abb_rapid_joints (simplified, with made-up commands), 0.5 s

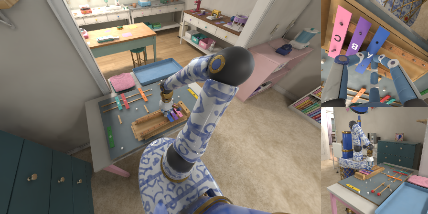R joints 72 26 60 132 -35 41 -77, 363 -108 79, -2 0 -100, -1 100 0, 9, tips 0 -26 146, 4 3 147, -6 3 146. Torso joints 464. Base. Camera 6 117 720, 53 -27 -80, -46 -89 0
MoveAbsJ [71.7,25.5,59.7,132.4,-35.0,41.1,-76.5], v10, fine, tool0;
g_MoveTo 8.9;
Set_thumb [0.0,-26.1,146.5];
Set_index [3.7,2.5,146.5];
Set_middle [-6.2,2.8,145.7];
Set_torso [463.8];
Set_base [0.0,0.0,0.0];

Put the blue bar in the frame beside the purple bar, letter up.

MoveAbsJ [69.4,26.8,57.3,132.8,-37.3,39.5,-74.5], v30, fine, tool0;
g_MoveTo 24.5;
Set_thumb [0.0,1.1,132.4];
Set_index [-27.3,-15.3,116.5];
Set_middle [23.9,-14.1,118.7];
